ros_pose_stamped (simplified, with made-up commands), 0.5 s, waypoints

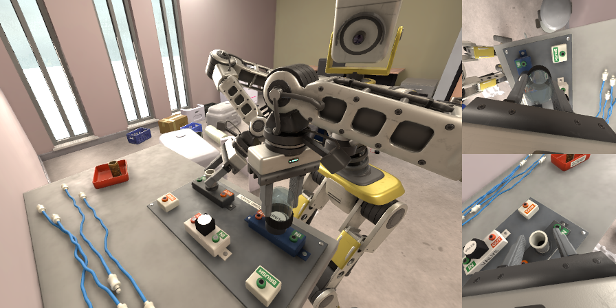R 456 -93 77, 73 -22 -64, -29 -96 0, 56. L 400 176 158, 0 0 -100, 100 -5 0, 46. Base. Camera 593 416 426, -34 -81 -47, -91 40 -4
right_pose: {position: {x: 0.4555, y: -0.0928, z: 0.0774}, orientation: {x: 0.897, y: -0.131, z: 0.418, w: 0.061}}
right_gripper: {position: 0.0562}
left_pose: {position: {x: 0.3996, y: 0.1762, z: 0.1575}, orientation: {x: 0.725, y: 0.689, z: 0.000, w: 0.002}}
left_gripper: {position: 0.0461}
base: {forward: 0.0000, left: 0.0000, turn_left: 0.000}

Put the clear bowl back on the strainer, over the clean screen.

right_pose: {position: {x: 0.4561, y: -0.0957, z: 0.1178}, orientation: {x: 0.897, y: -0.128, z: 0.419, w: 0.059}}
left_pose: {position: {x: 0.4021, y: 0.1645, z: 0.1574}, orientation: {x: 0.723, y: 0.691, z: 0.000, w: 0.002}}
left_gripper: {position: 0.0362}
base: {forward: -0.0002, left: 0.0000, turn_left: 0.000}
